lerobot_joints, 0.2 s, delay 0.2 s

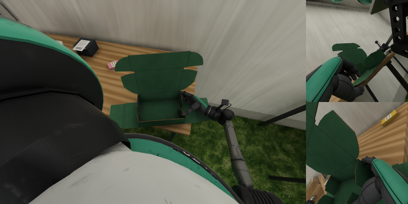R joints 20 2 -26 57 95 -70 -13, 377 105 834, -64 76 -11, 76 63 -14, 96, tips 30 -27 114, 22 119 116, 4 120 117, -13 120 113, -26 110 98. L joints -42 67 -57 74 -135 -101 170, 42 363 799, 71 -42 -57, -49 29 -82, 20, tips 15 -29 124, 21 -65 126, 4 -65 125, -12 -65 121, -27 -68 109. Torso joints 329. Base. Head 35 59. Camera 74 39 1368, 39 30 -87, 57 -82 -3
{"right_j1.pos": 20.3, "right_j2.pos": 1.8, "right_j3.pos": -25.9, "right_j4.pos": 57.2, "right_j5.pos": 95.2, "right_j6.pos": -69.7, "right_j7.pos": -12.5, "right_grip.pos": 100, "right_thumb_x.pos": 29.6, "right_thumb_y.pos": -26.6, "right_thumb_z.pos": 114.0, "right_index_x.pos": 21.6, "right_index_y.pos": 119.5, "right_index_z.pos": 115.7, "right_middle_x.pos": 3.9, "right_middle_y.pos": 119.8, "right_middle_z.pos": 117.0, "right_ring_x.pos": -12.5, "right_ring_y.pos": 119.8, "right_ring_z.pos": 113.2, "right_little_x.pos": -25.7, "right_little_y.pos": 110.4, "right_little_z.pos": 97.8, "left_j1.pos": -41.9, "left_j2.pos": 67.0, "left_j3.pos": -56.7, "left_j4.pos": 74.3, "left_j5.pos": -134.5, "left_j6.pos": -101.3, "left_j7.pos": 170.1, "left_grip.pos": 21, "left_thumb_x.pos": 15.1, "left_thumb_y.pos": -29.4, "left_thumb_z.pos": 124.0, "left_index_x.pos": 21.4, "left_index_y.pos": -65.2, "left_index_z.pos": 125.6, "left_middle_x.pos": 4.0, "left_middle_y.pos": -64.6, "left_middle_z.pos": 125.2, "left_ring_x.pos": -12.2, "left_ring_y.pos": -65.3, "left_ring_z.pos": 121.3, "left_little_x.pos": -27.3, "left_little_y.pos": -67.7, "left_little_z.pos": 108.9, "t1.pos": 329.4, "forward.pos": 0.0, "left.pos": 0.0, "turn_left.pos": 0.0, "pan.pos": 35.1, "tilt.pos": 58.7}

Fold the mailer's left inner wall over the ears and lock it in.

{"right_j1.pos": 20.4, "right_j2.pos": 1.3, "right_j3.pos": -25.4, "right_j4.pos": 55.4, "right_j5.pos": 95.8, "right_j6.pos": -70.2, "right_j7.pos": -14.9, "right_grip.pos": 100, "right_thumb_x.pos": 15.2, "right_thumb_y.pos": -25.2, "right_thumb_z.pos": 114.6, "right_index_x.pos": 21.2, "right_index_y.pos": 118.3, "right_index_z.pos": 116.8, "right_middle_x.pos": 3.8, "right_middle_y.pos": 119.2, "right_middle_z.pos": 116.5, "right_ring_x.pos": -12.5, "right_ring_y.pos": 120.9, "right_ring_z.pos": 113.3, "right_little_x.pos": -27.8, "right_little_y.pos": 111.1, "right_little_z.pos": 97.6, "left_j1.pos": -37.0, "left_j2.pos": 62.6, "left_j3.pos": -58.8, "left_j4.pos": 67.7, "left_j5.pos": -135.3, "left_j6.pos": -101.3, "left_j7.pos": 172.7, "left_grip.pos": 21, "left_thumb_x.pos": 15.3, "left_thumb_y.pos": -29.2, "left_thumb_z.pos": 124.0, "left_index_x.pos": 21.3, "left_index_y.pos": -65.1, "left_index_z.pos": 125.6, "left_middle_x.pos": 4.0, "left_middle_y.pos": -64.5, "left_middle_z.pos": 124.8, "left_ring_x.pos": -12.2, "left_ring_y.pos": -65.3, "left_ring_z.pos": 121.3, "left_little_x.pos": -27.4, "left_little_y.pos": -67.6, "left_little_z.pos": 109.0, "t1.pos": 328.3, "forward.pos": 0.2, "left.pos": 0.0, "turn_left.pos": 0.0, "pan.pos": 35.0, "tilt.pos": 58.6}
